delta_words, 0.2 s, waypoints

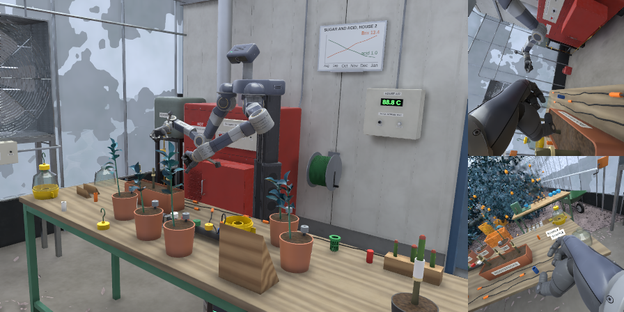R -463 341 2415, 30 54 -79, -94 0 -35, 22, tips 16 21 106, 16 73 108, 6 43 74, -10 40 66, -21 39 60. L -241 427 1940, -61 76 24, 3 32 -95, 14, tips 18 -27 107, 17 -67 108, 7 -44 74, -10 -40 66, -21 -39 59. Base. Camera 624, 0 18 98, 100 -3 0

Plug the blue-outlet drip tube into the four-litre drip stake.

R right 0t500500501i500500500m500500500r500500500l500500499 L right 23 down 39 near 1 tipnear 12 cw 25 tipleft 9 open 1t500500500i500501500m500500500r500500500l500500500 B500500500
